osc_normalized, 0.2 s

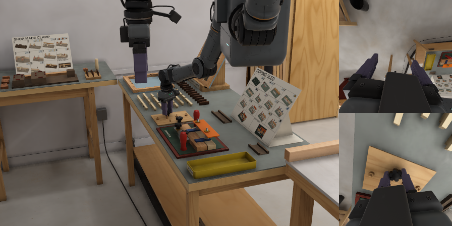R 287 -701 33, 0 0 -100, -68 -73 0, 34. L 371 466 593, 0 0 -100, 0 -100 0, 94. Base. Camera 329 1493 883, -2 -93 -36, -100 3 -2

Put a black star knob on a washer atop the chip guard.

[0.000, 0.000, 0.000, 0.000, 0.000, 0.000, 1.00, 0.000, 0.000, 0.000, 0.000, 0.000, 0.000, -1.00, 0.000, 0.000, 0.000]
